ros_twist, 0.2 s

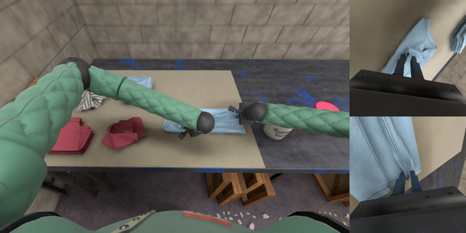R 670 -355 853, 59 -2 -81, 81 -2 59, 16. L 594 -55 859, 50 30 -81, 70 41 59, 16. Base. Head 0 52. Camera 139 -5 1517, 62 0 -79, 0 -100 0

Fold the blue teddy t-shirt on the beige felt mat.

right_twist: {linear: {x: 0.000, y: 0.000, z: 0.000}, angular: {x: 0.00, y: 0.00, z: 0.00}}
right_gripper: {position: 0.016}
left_twist: {linear: {x: 0.000, y: 0.000, z: 0.002}, angular: {x: 0.00, y: 0.00, z: 0.00}}
left_gripper: {position: 0.016}
cmd_vel: {linear: {x: 0.000, y: 0.000}, angular: {z: 0.00}}
head: {pan: 0.00, tilt: 0.00}
